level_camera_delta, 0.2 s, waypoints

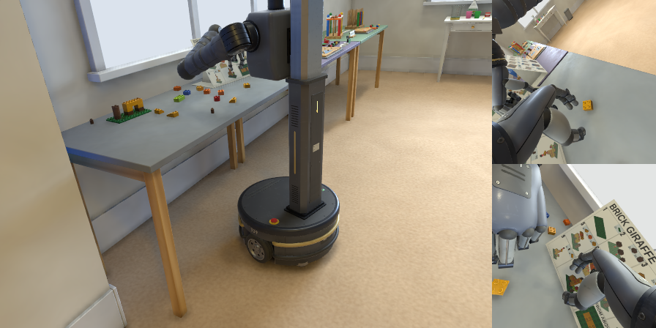R -80 363 2133, 0 100 0, -100 0 2, 46, tips 15 16 124, 23 77 126, 6 77 125, -10 40 66, -21 40 59. L -78 383 1975, 0 100 -1, -76 0 -65, 46, tips 15 -16 124, 24 -77 126, 6 -77 125, -10 -40 66, -22 -39 59. Base. Camera 1266, -3 44 90, 100 6 0

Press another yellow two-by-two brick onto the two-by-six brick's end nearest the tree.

R500500500500500500500t500500500i500500500m500500500r500500500l500500500 L537522528501525500499t500500500i500500500m500500500r500500500l500500500 B500500500
